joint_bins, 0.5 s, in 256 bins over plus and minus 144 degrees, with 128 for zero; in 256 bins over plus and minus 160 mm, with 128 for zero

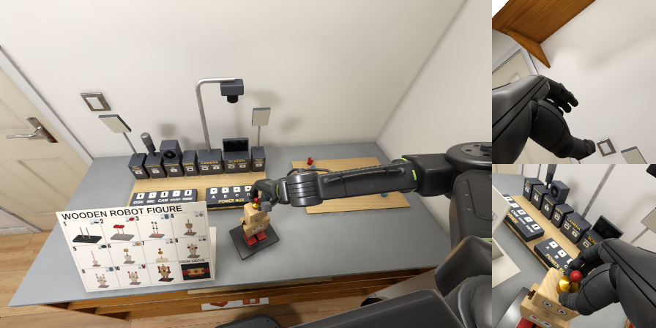R joints 76 58 -105 131 30 -52 87, 422 -115 1083, -6 25 -97, 98 20 -1, 18, tips 13 23 104, 21 54 105, 5 53 105, -8 35 47, -18 35 43. L joints 144 111 -118 137 48 -40 54, 460 362 1430, 78 -19 -59, -62 -13 -77, 50, tips 13 -8 104, 17 -71 106, 3 -70 105, -11 -71 102, -23 -72 92. Torso joints 932. Base. Head -12 48. Camera 129 -16 1601, 65 -14 -74, -21 -98 0

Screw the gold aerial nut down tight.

126 123 129 130 125 113 144 10 128 128 128 128 128 128 128 128 128 127 129 128 128 128 128 126 128 129 128 128 128 129 157 128 128 128 128 128 128 128 128 128 128 128 128 128 128 128 128 128 128 128 128 128
